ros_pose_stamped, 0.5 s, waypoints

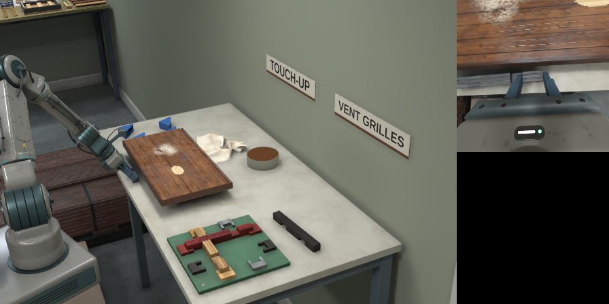R 514 214 29, 55 -17 -82, -30 -95 0, 43. Base. Camera -403 -1343 993, 59 67 -45, 73 -68 -5
pose: {position: {x: 0.5142, y: 0.2144, z: 0.0293}, orientation: {x: 0.942, y: -0.147, z: 0.297, w: 0.046}}
gripper: {position: 0.0425}
base: {forward: 0.0000, left: 0.0000, turn_left: 0.000}

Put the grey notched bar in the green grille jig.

pose: {position: {x: 0.4989, y: 0.2091, z: 0.0692}, orientation: {x: 0.942, y: -0.147, z: 0.297, w: 0.045}}
gripper: {position: 0.0325}
base: {forward: 0.0002, left: 0.0000, turn_left: 0.000}
